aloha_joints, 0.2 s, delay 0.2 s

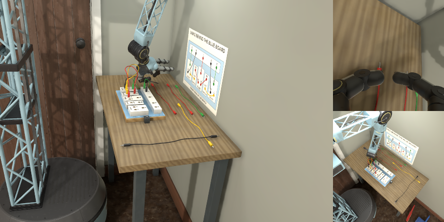R joints 5 87 9 109 -39 -47 13, 589 191 52, 40 55 -74, 85 9 52, 14, tips 0 -20 157, 30 125 157, 0 17 160, -30 123 158. Torso joints 900. Camera 265 -1342 616, 24 86 -44, 97 -23 8
[0.088, 1.517, 0.158, 1.909, -0.674, -0.813, 0.232, 0.09, 0.000, -0.020, 0.157, 0.030, 0.125, 0.157, 0.000, 0.017, 0.160, -0.030, 0.123, 0.158, 0.900]

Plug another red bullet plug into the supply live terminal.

[0.219, 1.524, 0.232, 1.783, -1.214, -0.539, 0.670, 0.09, 0.000, -0.020, 0.157, 0.030, 0.125, 0.157, 0.000, 0.018, 0.160, -0.030, 0.124, 0.157, 0.900]
